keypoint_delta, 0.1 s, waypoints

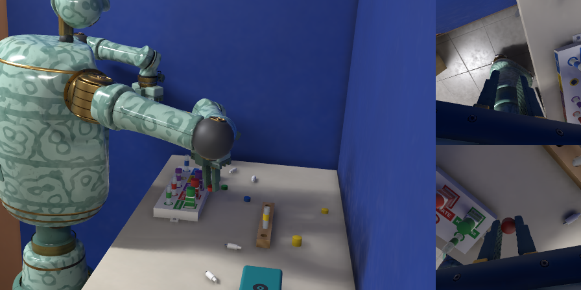R 14 612 1503, 8 99 9, 73 0 -69, 21. L -218 555 1944, -1 100 0, 77 1 -64, 28. Base. Camera 731, 2 31 95, 100 -5 0

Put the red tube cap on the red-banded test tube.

R416504574536494511506494539 L500500500 B500501500
